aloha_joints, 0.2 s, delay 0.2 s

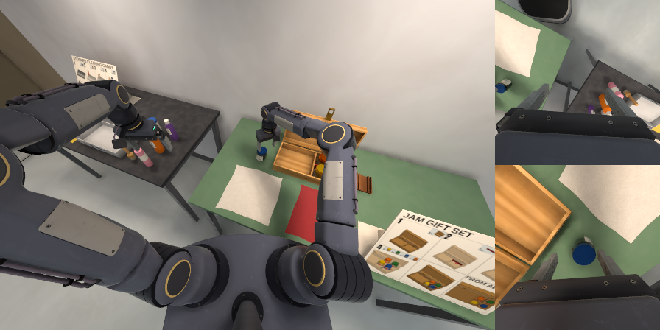R joints 5 72 36 53 -57 74 10, 634 -103 116, 0 0 -100, -38 92 0, 78. L joints -13 10 -26 96 -15 65 -8, 441 343 332, 12 0 -99, 0 100 0, 110. Torso joints 586. Base. Head 0 55. Camera 46 1 788, 57 0 -82, 0 -100 0
[-0.227, 0.175, -0.447, 1.672, -0.268, 1.127, -0.136, 1.00, 0.091, 1.255, 0.622, 0.931, -0.990, 1.298, 0.180, 0.71, 0.586, 0.000, 0.000, 0.000, -0.002, 0.961]

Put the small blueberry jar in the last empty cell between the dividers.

[-0.227, 0.175, -0.447, 1.672, -0.267, 1.128, -0.137, 1.00, 0.025, 1.306, 0.616, 0.823, -0.981, 1.330, 0.168, 0.71, 0.586, 0.000, 0.000, 0.000, -0.002, 0.961]
